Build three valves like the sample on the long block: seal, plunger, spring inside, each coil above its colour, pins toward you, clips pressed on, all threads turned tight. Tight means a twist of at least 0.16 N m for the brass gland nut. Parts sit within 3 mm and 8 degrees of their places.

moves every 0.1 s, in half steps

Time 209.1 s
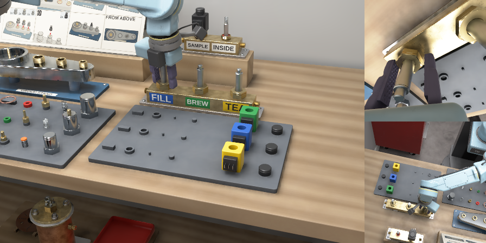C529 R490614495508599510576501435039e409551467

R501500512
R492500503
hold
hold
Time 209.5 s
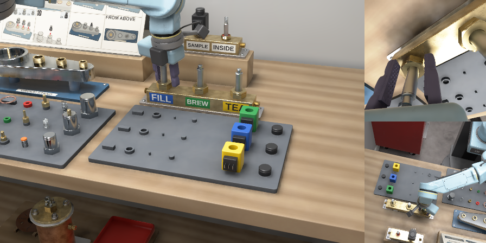C529 R490615496508599510576500435038e409551467

hold
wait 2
R491500493500498500503
R483500486500496500500e477492508
R485498490
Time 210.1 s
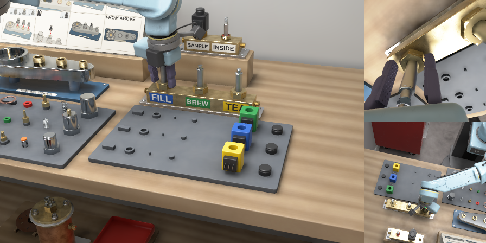C529 R488615495508599511577501436041e407550468

R494500497500498500482
hold
hold
hold
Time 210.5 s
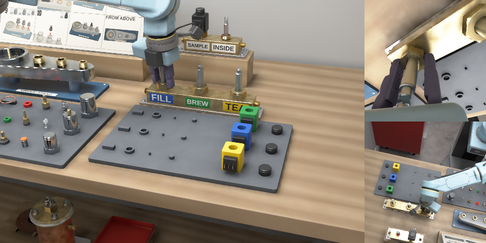C529 R487615494508599511577501436031e406550468

hold
hold
hold
R500500500500504500500
R500500500500506500500
